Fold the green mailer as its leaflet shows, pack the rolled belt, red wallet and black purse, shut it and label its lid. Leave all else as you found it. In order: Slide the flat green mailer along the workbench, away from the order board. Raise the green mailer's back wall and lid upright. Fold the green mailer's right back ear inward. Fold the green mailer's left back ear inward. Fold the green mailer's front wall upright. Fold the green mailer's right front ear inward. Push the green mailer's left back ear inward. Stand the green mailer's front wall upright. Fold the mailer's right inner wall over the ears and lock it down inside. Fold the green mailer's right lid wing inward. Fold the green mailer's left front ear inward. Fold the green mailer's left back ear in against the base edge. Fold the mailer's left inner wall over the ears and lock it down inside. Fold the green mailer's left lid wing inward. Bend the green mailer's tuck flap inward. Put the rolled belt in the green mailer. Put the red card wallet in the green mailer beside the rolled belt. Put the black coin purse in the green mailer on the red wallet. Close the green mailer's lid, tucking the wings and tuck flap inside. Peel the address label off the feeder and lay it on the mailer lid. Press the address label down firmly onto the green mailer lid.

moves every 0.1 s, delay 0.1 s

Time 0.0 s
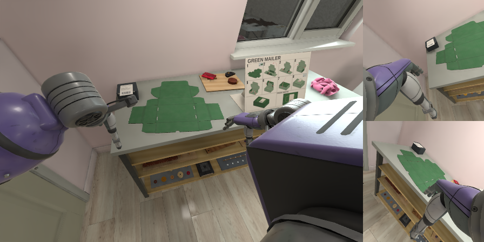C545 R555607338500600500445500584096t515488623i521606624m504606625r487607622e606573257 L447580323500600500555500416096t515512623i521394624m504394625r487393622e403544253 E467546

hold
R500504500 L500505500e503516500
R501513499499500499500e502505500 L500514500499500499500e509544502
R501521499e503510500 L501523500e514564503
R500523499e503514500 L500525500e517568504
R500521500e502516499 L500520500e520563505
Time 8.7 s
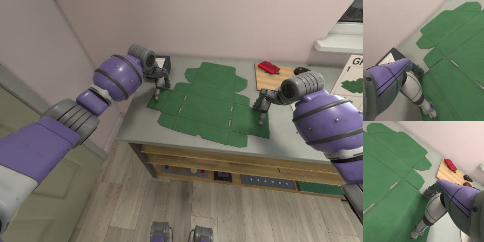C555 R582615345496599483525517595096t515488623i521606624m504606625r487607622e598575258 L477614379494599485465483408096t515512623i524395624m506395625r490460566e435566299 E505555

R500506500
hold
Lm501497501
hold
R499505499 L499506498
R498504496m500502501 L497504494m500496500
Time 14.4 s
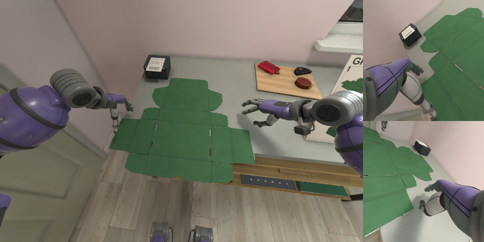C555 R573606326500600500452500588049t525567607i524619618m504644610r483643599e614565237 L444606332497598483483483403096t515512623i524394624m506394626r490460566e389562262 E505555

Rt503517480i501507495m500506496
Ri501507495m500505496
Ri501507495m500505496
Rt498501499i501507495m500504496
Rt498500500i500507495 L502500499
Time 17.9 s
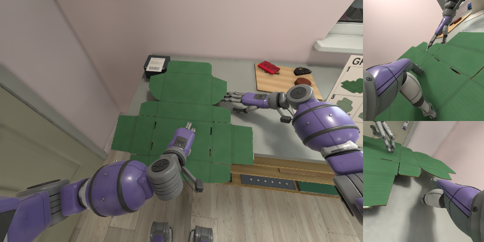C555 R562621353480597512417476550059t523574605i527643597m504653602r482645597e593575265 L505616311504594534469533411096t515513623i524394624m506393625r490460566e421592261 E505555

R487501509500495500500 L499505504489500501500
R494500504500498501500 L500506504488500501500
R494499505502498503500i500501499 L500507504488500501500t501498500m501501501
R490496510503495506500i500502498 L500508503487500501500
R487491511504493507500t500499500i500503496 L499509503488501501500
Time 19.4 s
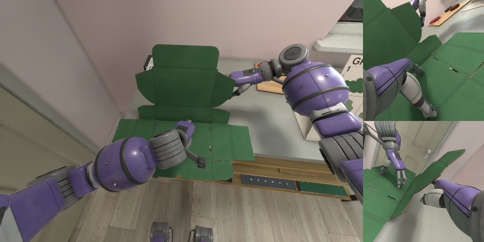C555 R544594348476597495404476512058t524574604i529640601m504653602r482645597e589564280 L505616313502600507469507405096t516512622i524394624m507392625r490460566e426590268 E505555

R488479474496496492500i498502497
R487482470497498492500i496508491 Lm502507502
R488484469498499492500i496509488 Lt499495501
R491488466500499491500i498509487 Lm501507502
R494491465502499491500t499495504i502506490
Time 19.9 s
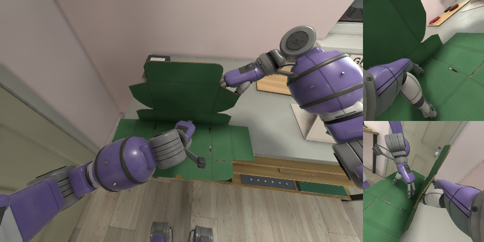C555 R539585332492599491401493509062t523574604i524648591m504653602r482645597e595564275 L505616313502600507469507405096t516512622i524394624m508393625r490460566e425590268 E505555

R496494468502499493500t498489508i503499502 Lt498495501m500507502
R497497475502499494500t498489508i503495508
R498499486t499488507i501494509 Lm499506501
Rt499488507i501495506
Rt500497503i501493508 Lm499505501
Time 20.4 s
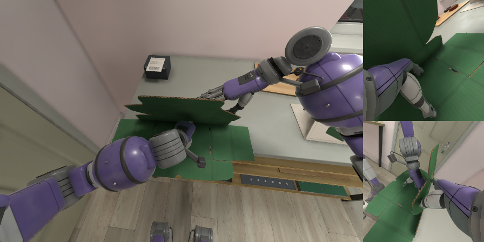C555 R538583321501600494400502508075t521559614i526645595m504653602r482645597e600564270 L505616313502600507469507405096t515511622i524394624m508396626r490460566e426590268 E505555

Rt501510495i502492509
Rt502515491i503493508 Lm499503501
Rt502514490
Rt502509491i503501499 Lm499503501
R500501501t501506493i502506493 Lm498502501
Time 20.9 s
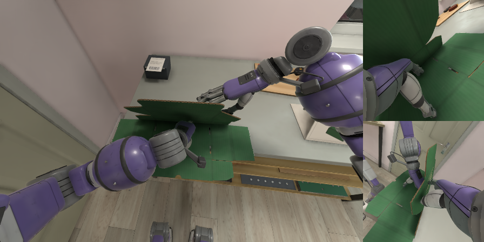C555 R538583321501600494400501508058t523573606i528639602m504653602r482645597e600564270 L505616313502600506468507405096t515511622i524394624m507395625r490460566e426590268 E505555

Ri501510488
Rt500503498i499510487
Rt500501500i497508488 Lt500496501m499501501
Rt500499502i497504494
R500501502t498490508i499499501
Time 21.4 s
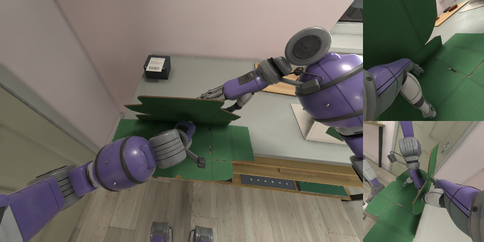C555 R538583321501600494400502508060t523577602i526650588m504653602r482645597e599564270 L505616312502600506468507405096t515511622i524394624m506395625r490460566e425590268 E505555

R501502511499500502500i501496506 Lm499500501
R502504522498500505500t498490508i501494509
R504506532497500508500t498489508i501495507
R506508538498500509500t500492506i501495506 Lt501496501m499500501
R509513538500501509500t501503499i503498502
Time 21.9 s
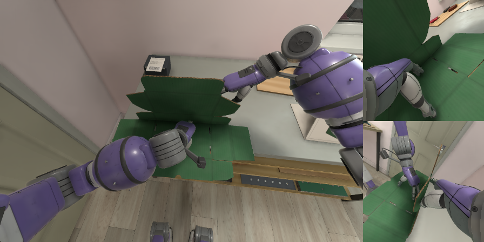C555 R539586333491599490401492508072t520562613i526644596m504653602r482645597e594564276 L505616312502600506468506405096t515511622i524394624m507395626r490460566e426590268 E505555

R512517536501501509500t502509494i503500499 Lm498499500
R513520532503502509500t502511492i503500498
R514523531505504509500t502509492i502499499
R513525525506507508500t501506494i500499501 Lm498498500
R511526520507509508500t501504495i497499502
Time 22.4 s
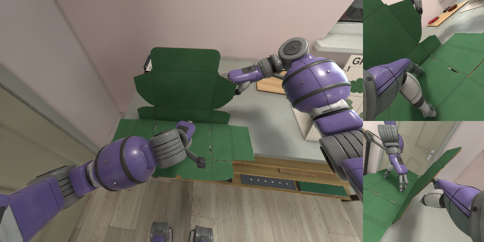C555 R545596350473596497404474513059t523574604i529643596m504653602r482645597e588565280 L505616312502600506468506406096t515511623i524394624m506395625r490460566e426590268 E505555

R511528517507510508500i495495506
R510529515506509508500t500501499i496497505
R507526512505508507500t500500501i499500501
R504521509503506506500t500499502i502503497 Lt502496501m499499501
R502513505502504503500t500499502
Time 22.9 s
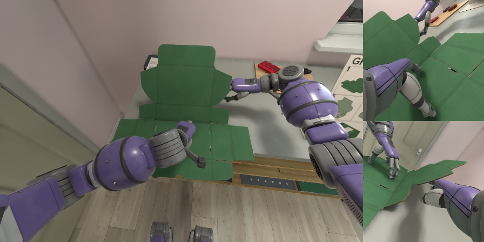C555 R549609357461591510412459524057t524576603i525641599m504653602r482645597e585571278 L505616312502600506468506405096t515511623i524394624m506394625r490460566e425590268 E505555

Rt500498502 Lm500499501
Rt500498502 Lm500498501
Ri501501499
Rt499500501i501502498
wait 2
Ri499499500 Lm499498500
Ri499499500
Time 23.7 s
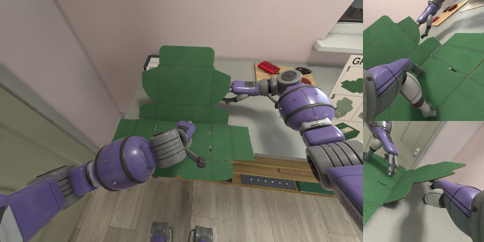C555 R549610357460591512412459525060t523574605i527645595m504653602r482645597e585571277 L505616312502600506468506405096t515511623i524394624m506394626r490460566e426590268 E505555

Rt501500499i499499500 L498500500
Ri499499501 L497490501t502497501m499498500e498496506
L486484504
Rt500501499i500500501 L471485505499499500500t499502500m501501499
Ri501500500 L458491506t498504500
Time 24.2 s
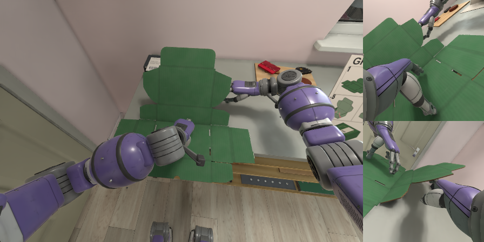C555 R549610357460591512412459525059t524574604i526643597m504653602r482645597e584571277 L501612313501600505469506405096t517508623i524394624m505392626r490460566e420587269 E505555

L452497508m501501500
Ri501500500 L449500509499499500500t499503500e450471485
L449501508e452467485
Rt500499501 L447500508499499500500e454462482
L448500508e459460481
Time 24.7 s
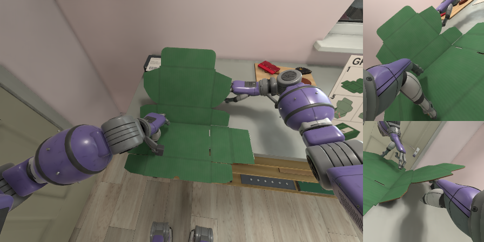C555 R549610357460591512412459525058t523575604i527643597m504653602r482645597e585571277 L475611317501600504470504405096t515513623i524394624m506393626r490460566e395572261 E505555

L449500509499499501500e464456483
L448501509e468453483
L451501509499499500500
L455503507
R498494500499497498500 L469509505
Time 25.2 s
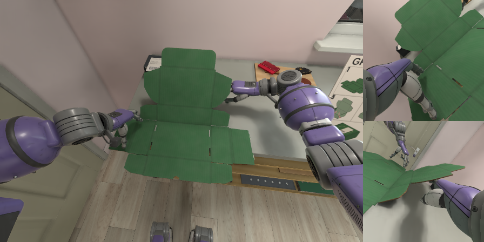C555 R549611357460591512412459525059t523574605i527643597m504653602r482645597e585571277 L448611321501600502471502404096t515512623i524394624m506393626r490460566e380549252 E505555

R495484500498494496500 L484516502
R492477499497492494500 L495520501
R491474498496491493500e502482513 L499520500
R490475492495491492500 L500513499
R489478486494491492500i500501499 L499512498
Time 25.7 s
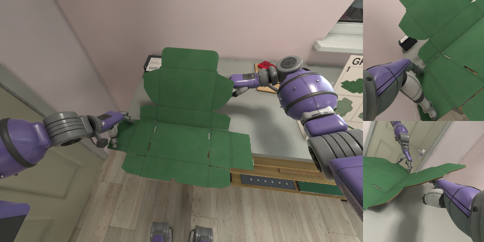C555 R546601356468595503407468516059t523574605i527643597m504653602r482645597e585564283 L442617323501600504471504404096t514514622i524394624m506394625r490460566e379549251 E505555

R488481481494492492500 Lt501498501
R488482479494493492500
R488486475495495491500 Lt501497501
R487488470497497491500 Lt501496501
R489492466499498491500i500500501
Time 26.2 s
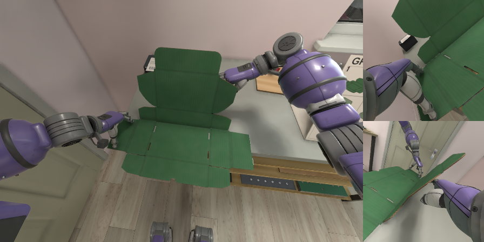C555 R540591344484598491401485506059t523574605i527644596m504653602r482645597e589563281 L442617323501600504471504404096t515514622i524394624m506395625r490460566e379549251 E505555

R491495465501498490500i500499502 Lt501495501m500498501
R493501465502499489500
R496508466503501489500i502497503 Lt502495501
R497517468503502489500i504501498 Lt502497501m500498502
R496524474503503490500i505504493 Lt501500500
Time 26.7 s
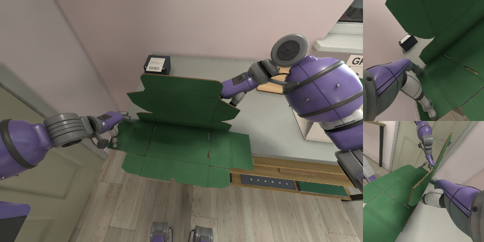C555 R538592325504600495400504506059t523574605i526643598m504653602r482645597e597566270 L442617323501600505471505404096t515513621i524394624m506394625r490460566e379549251 E505555

R496526481502503492500i505504493 Lt501504499
R497522488501503494500i503501497 Lt501503499
R499515494500502496500i500496505
Ri497494509 Lm500497501
Ri495496507 Lm500496501
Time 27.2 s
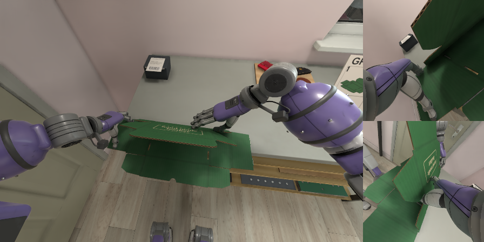C555 R537602317515599497402515512061t523574605i529647591m504653602r482645597e599569265 L442617323501600505471506404096t515514621i524394624m506395626r490460566e379549251 E505555

Ri494496507
R499501501i496495507
R497504501500501496500i499493508 Lm500495500
R495508502500502493500i504497503
R493511503499502491500i508503496
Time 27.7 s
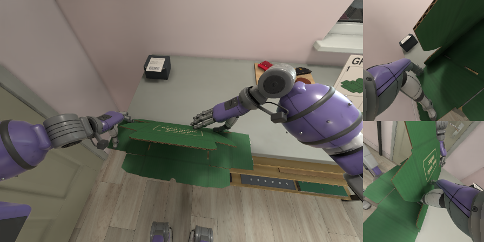C555 R536603317518598497403518513058t523574605i523641600m504653602r482645597e598570266 L442617323501600506471506404096t515514621i524394624m506395626r490460566e379549251 E505555

R492512503499503490500i511504494 Lm500495500
R492513502499503490500i512504493
R493514500499502491500i511503494 Lt502502500
R495515497499501493500i507498500 Lm500495500
R496516493i500492510 Lm500495500
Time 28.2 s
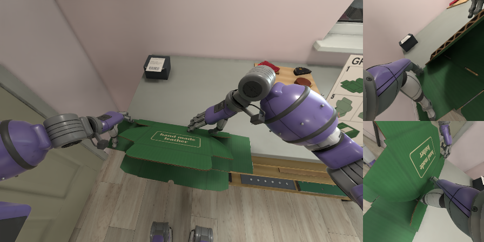C555 R533607318530595495407530519063t523574605i533650586m504653602r482645597e593571270 L442617323501600505471505404096t513514621i524394624m506394625r490460566e379549251 E505555

R497514493i495489515 L499512498497499500500t505502499
Ri488491513
R499510498i486491513 Lt507502500
R499509499498499492500t500499501i488490512 Lt508502500m500496501
Rt498490508i497492511m500500501 Lt508502500
